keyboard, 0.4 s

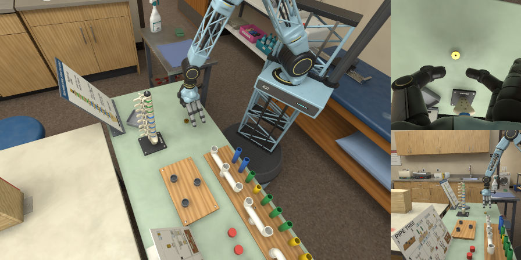R 20 824 807, -1 100 0, 53 0 -85, 41, tips 0 -33 158, 30 125 157, 0 31 160, -30 125 157. Base. Camera 934, 6 78 62, 100 -8 0

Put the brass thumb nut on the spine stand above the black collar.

> f43 w1 q4
